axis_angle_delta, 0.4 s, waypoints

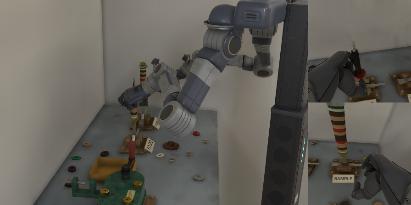R 500 -164 131, -5 50 -87, 100 9 -1, 25, tips 16 19 107, 16 74 107, 6 44 74, -10 41 66, -21 39 59. L 472 152 180, 29 -41 -86, -82 -58 0, 25, tips 16 -19 107, 16 -74 107, 7 -45 69, -10 -41 61, -22 -40 55. Base. Camera -434 1482 782, 49 -80 -34, -85 -52 1

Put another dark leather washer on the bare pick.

right position: -0.6 -0.7 -0.8; rotation: -0.01 0.02 1.00 2.5; gripper: 2.4; thumb: 0.0 -0.1 0.0; index: 0.0 0.0 0.0; middle: 0.0 0.0 0.0; ring: 0.0 0.0 -0.1; little: 0.0 0.0 0.0
left position: -0.2 0.4 0.5; gripper: 2.5; thumb: -0.1 0.0 0.0; index: 0.0 0.0 0.0; middle: 0.0 0.1 0.5; ring: 0.0 0.0 0.2; little: 0.0 0.0 0.3
base: 0.0 0.0 0.0
